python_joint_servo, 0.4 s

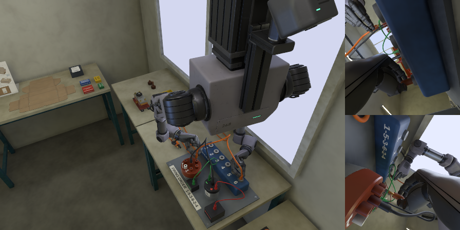R joints -63 -1 53 147 -92 89, -170 -74 985, 99 -8 -14, 8 100 1, 8, tips 14 35 124, 21 58 125, 5 57 126, -12 43 55, -28 39 51. L joints -52 0 58 -51 84 -73, 1 109 930, 96 -24 -16, 22 96 -15, 8, tips 10 -36 125, 21 -58 126, 5 -58 126, -12 -43 56, -28 -40 51. Torso joints 759. Base. Camera 624 -407 1983, -74 20 -64, 31 95 -6
right.servo_j([-1.103, -0.013, 0.930, 2.566, -1.608, 1.561])
right.gripper.move(0.008)
right.move_thumb(0.014, 0.035, 0.124)
right.move_index(0.021, 0.058, 0.125)
right.move_middle(0.005, 0.057, 0.126)
right.move_ring(-0.012, 0.043, 0.055)
right.move_little(-0.028, 0.039, 0.051)
left.servo_j([-0.907, -0.008, 1.018, -0.895, 1.462, -1.269])
left.gripper.move(0.008)
left.move_thumb(0.010, -0.036, 0.125)
left.move_index(0.021, -0.058, 0.126)
left.move_middle(0.005, -0.058, 0.126)
left.move_ring(-0.012, -0.043, 0.056)
left.move_little(-0.028, -0.040, 0.051)
torso.move(0.759)
base.move(0.000, 0.000, 0.000)

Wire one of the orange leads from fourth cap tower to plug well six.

right.servo_j([-1.106, -0.013, 0.933, 2.567, -1.608, 1.562])
right.gripper.move(0.000)
right.move_thumb(0.017, 0.056, 0.115)
right.move_index(0.021, 0.048, 0.121)
right.move_middle(0.005, 0.046, 0.120)
right.move_ring(-0.012, 0.043, 0.056)
right.move_little(-0.027, 0.040, 0.051)
left.servo_j([-0.893, -0.010, 0.986, -0.896, 1.456, -1.282])
left.gripper.move(0.000)
left.move_thumb(0.022, -0.085, 0.094)
left.move_index(0.019, -0.031, 0.113)
left.move_middle(0.005, -0.032, 0.110)
left.move_ring(-0.012, -0.042, 0.056)
left.move_little(-0.028, -0.041, 0.050)
